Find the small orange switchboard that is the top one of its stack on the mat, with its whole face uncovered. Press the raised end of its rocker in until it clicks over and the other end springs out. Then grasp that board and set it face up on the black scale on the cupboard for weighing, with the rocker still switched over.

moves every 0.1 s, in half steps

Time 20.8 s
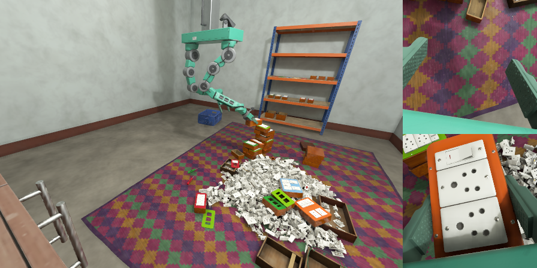C523 R639633645574563525537495407080e510549646 L578635738530580449413501450104e481564724

B500500431
B500500427
B500500423
B500500420
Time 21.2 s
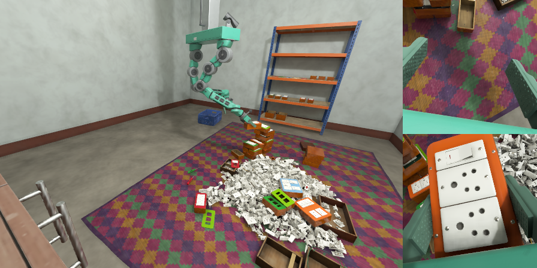C523 R627633618577563508514495401080e503549649 L590634722517580443404501472104e491564731

B500500418
B500500415
B500500413
B500500413
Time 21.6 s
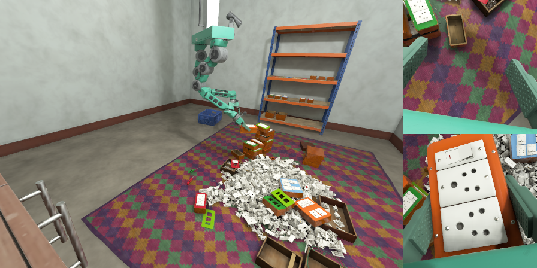C523 R612633596577563491493495400080e496549653 L598634706505580441400501493104e504564736

B500500412
B500500412
B500500412
B500500413
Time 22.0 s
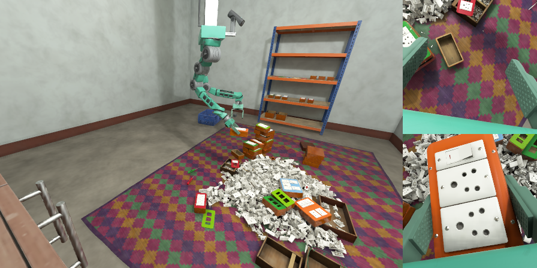C523 R584633572572563469465495407080e491549660 L602635682488580442402501522104e519564737

B500500414
B500500417
B500500419
B500500422
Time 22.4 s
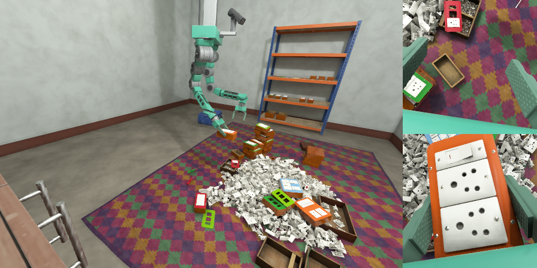C523 R556633559562563453443495418080e487549667 L600635661474580447411501545104e534564735

B500500425
B500500428
B500500433
B500500438
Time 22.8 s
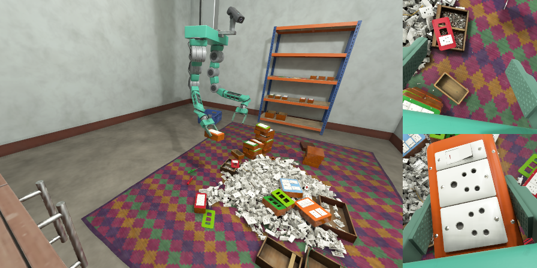C523 R530633554550563441427495432080e485549674 L595635644463580453422501563104e545564731

B500500443
B500500448
B500500454
B500500459
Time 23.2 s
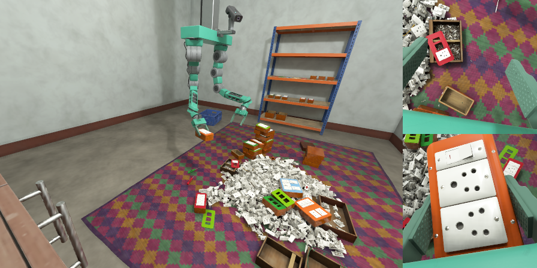C523 R511633553541563434417495444080e484549679 L588635633457580460433501574104e553564726

B500500466
B500500473
B500500479
B500500485
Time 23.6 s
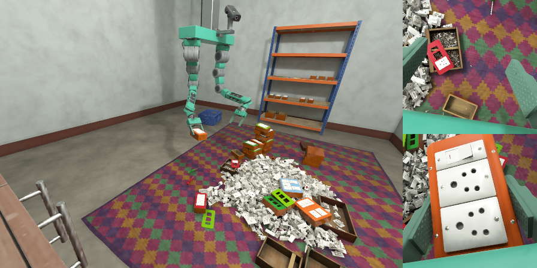C523 R500633554535563430413494451080e484549682 L584634627453580463439501579104e557564723

B500500492
hold
hold
hold
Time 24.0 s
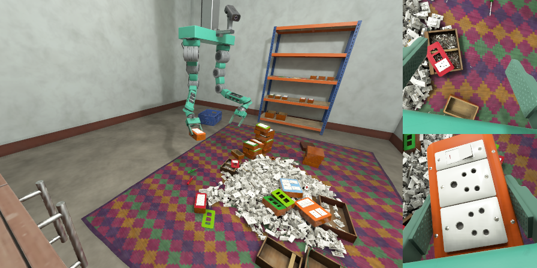C523 R498633555534563430412494453080e484549682 L583634626453580464440501580104e557564722

R500494500 L500496500
R500486500e500488500 L500488500e500488500
R500478500e500476500 L500478500e500476500
R500468500e501466498 L501468498e501466498
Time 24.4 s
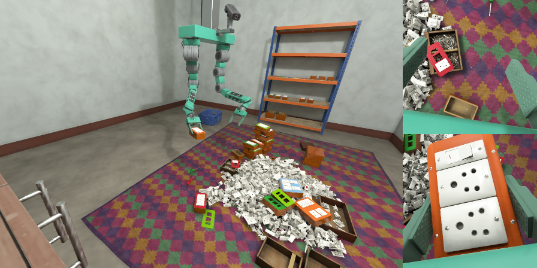C523 R498631555534563430412494453080e484546682 L583632626453580464440501580104e557562722

R500462500e500462500 L501462498e500460500
R501452498e501456503 L501454498e500458500
R501446498e501454503 L499448502e499456502
R500446500e501452503 L500448500e499456502
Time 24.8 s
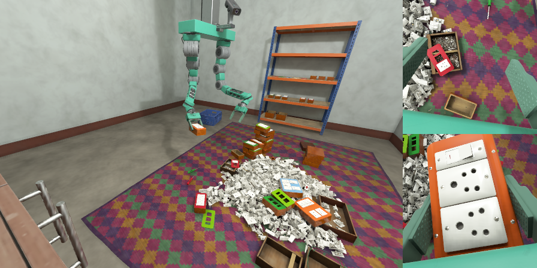C523 R498623555534563430412494453080e484538683 L583624626453580464440501580104e557553722

R500452500e501454503 L500452500e500456500
R500454500e502456501 L500456500e500456500
R501456498e500458500 L500456500e500456500
R499458497e501458498 L498460499e500456500
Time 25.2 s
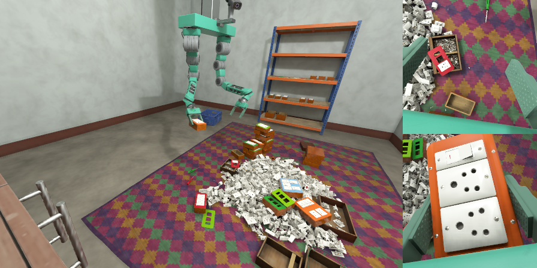C523 R498611555534563430412494453080e484528683 L583613626453580464440501580104e557544722

R500456500e500456500 L498458499e500456500
R500454500e502454501 L500456500e500456500
R500456500e500454500 L502456501e500456500
R500456500e500456500 L500456500e500456500
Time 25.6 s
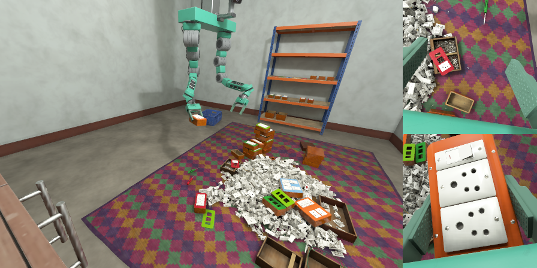C523 R498603555534563430412494453080e484519683 L583605626453580464440501580104e557535722

R500456500e500456500 L500458500e500456500
R500454500e500456500 L500456500e500456500
R500456500e500456500 L500458500e500456500
R500454500e500456500 L501454498e500456500
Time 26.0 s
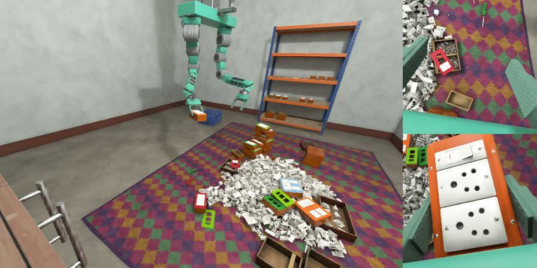C523 R498593555534563430412494453080e484510683 L583595626453580464440501580104e557526722

R501452498e500456500 L500454500e500454500
R500456500e500456500 L500458500e500456500
R500458500e501456498 L498458499e500456500
R499456502e502454501 L500454500e500456500
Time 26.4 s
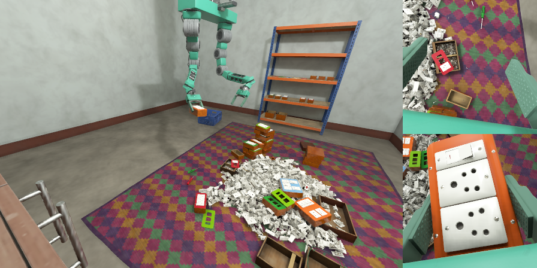C523 R498584555534563430412494453080e484501683 L583586626453580464440501580104e557517722

R499454497e500456500 L500454500e500456500
R501454498e500456500 L500456500e500456500
R500456500e500456500 L501458498e501456498
R500454500e500456500 L501456498e501456498
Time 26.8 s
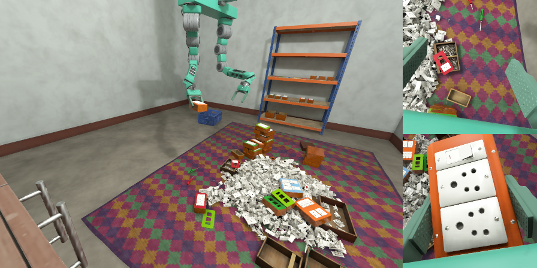C523 R498575555534563430412494453080e484492683 L583576626453580464440501580104e557508722

R500454500e502456501 L500456500e500456500
R500456500e500456500 L500456500e500456500
R500460500e501458498 L500462500e500456500
R500468500e500460496 L500468500e501456498
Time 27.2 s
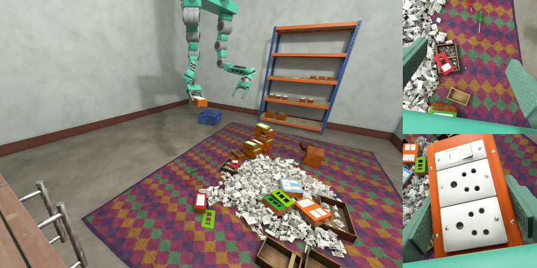C523 R498566555534563430412494453080e484483683 L583567626453580464440501580104e557499722

R501476498e500470496 L500478500e501468498
R500486500 L500486500e500484500
L498496499
hold
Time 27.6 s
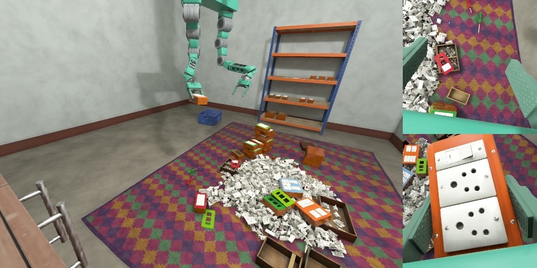C523 R498563555534563430412494453080e484479682 L583565626453580464440501580104e557494722

hold
hold
R511486494500496500500
R523472485500490500500
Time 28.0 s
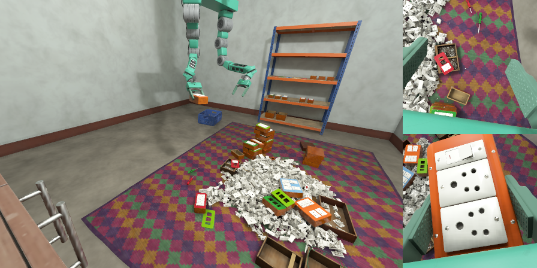C523 R499562555534563430413495452080e484479682 L583565626453580464440501580104e557494722

R543448472503482499500
R559430465503476499500
R569414456503474499500
R573414458503472499500
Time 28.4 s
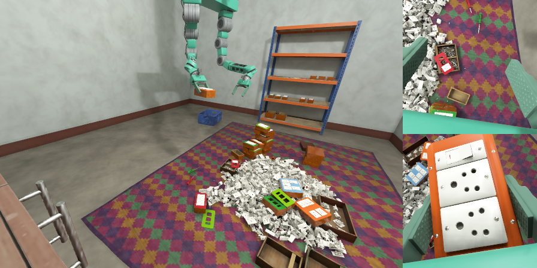C523 R512547547546564439422496437080e478481678 L583565626453580464440501580104e557494722

R573414458503472499500
R571414457503470499500
R571414457503470499500
R571414457501472498500
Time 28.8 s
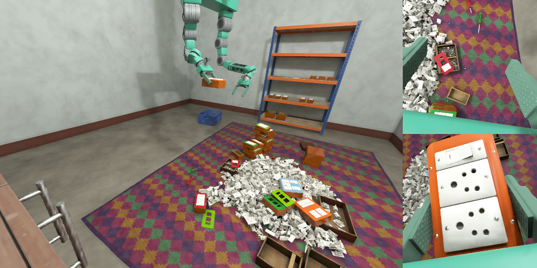C523 R527530538558565451437498423080e475486665 L583565626453580464440501580104e557494722

R569416461501472498500
R564420463503474499500
R548438470503480499500
R532456478501486498500
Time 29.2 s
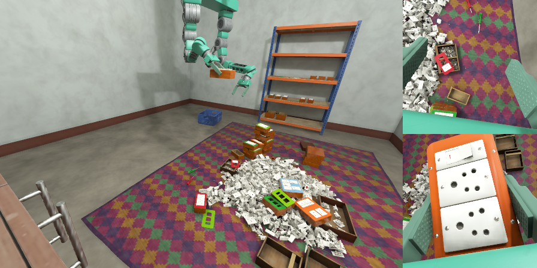C523 R538516531566565462450499413080e477489648 L583564625453580464440501580104e557494722

R516480493
hold
R500500500500500500500
hold
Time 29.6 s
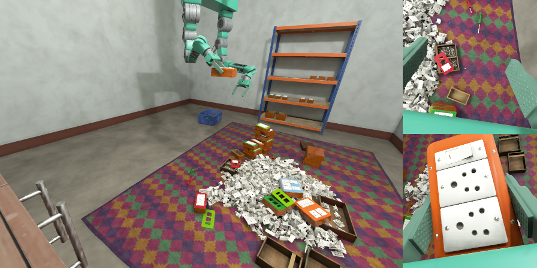C523 R540514531566565463452499412080e477489645 L583565626453580464440501580104e557494722

hold
B501498499
B502495499
B504491500
